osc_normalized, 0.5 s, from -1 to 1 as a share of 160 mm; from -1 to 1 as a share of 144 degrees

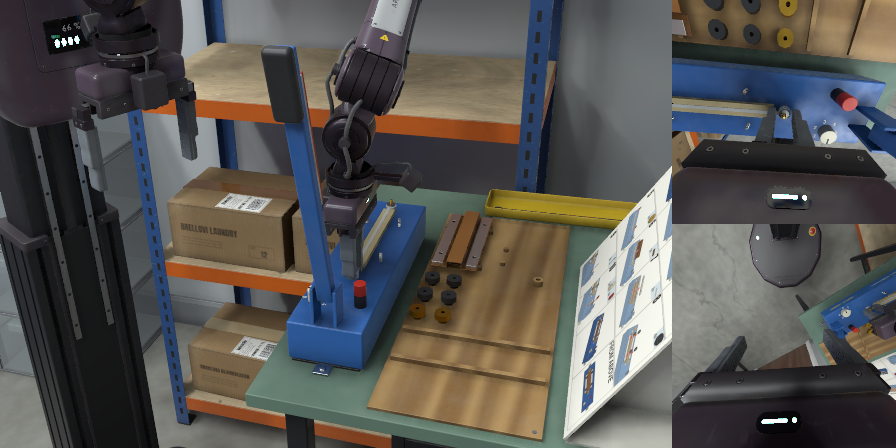R 268 -32 325, 0 0 -100, 0 100 0, 110. L 309 257 83, 0 0 -100, 47 -88 0, 22. Base. Camera 1037 -448 676, -65 60 -46, 69 72 -3

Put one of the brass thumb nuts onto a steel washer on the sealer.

[0.000, 0.000, 0.000, 0.000, 0.000, 0.000, -1.00, 0.026, 0.014, 0.140, 0.000, 0.000, 0.000, 0.38, 0.000, 0.000, 0.000]
